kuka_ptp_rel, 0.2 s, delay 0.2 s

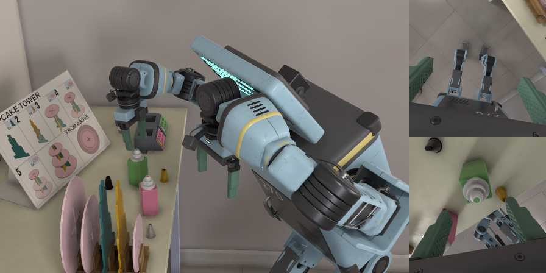R joints -17 80 68 120 104 -114 87, 311 -478 162, -6 11 -99, -87 -50 0, 70. L joints 154 20 -81 100 -52 103 -93, 363 47 345, 0 0 -100, 0 -100 0, 110. Torso joints 390. Base. Camera 969 937 1096, -47 -72 -51, -84 54 0

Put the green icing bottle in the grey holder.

R: PTP_REL {A1 0.09, A2 -0.23, A3 0.14, A4 0.71, A5 -0.57, A6 -0.13, A7 0.31}
L: PTP_REL {A1 0.04, A2 0.04, A3 0.03, A4 0.09, A5 0.04, A6 -0.02, A7 0.07}
